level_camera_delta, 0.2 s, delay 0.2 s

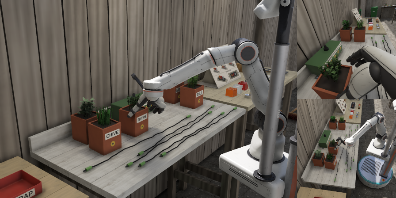R -39 594 1551, -50 77 40, 62 0 79, 136, tips 21 -13 176, 30 146 178, 6 146 178, -18 147 173, -40 145 147. Base. Camera 1573, 0 33 95, 100 0 0

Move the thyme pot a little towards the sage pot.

R466517525500499501500t500500500i500500500m500500500r500500500 B500500500
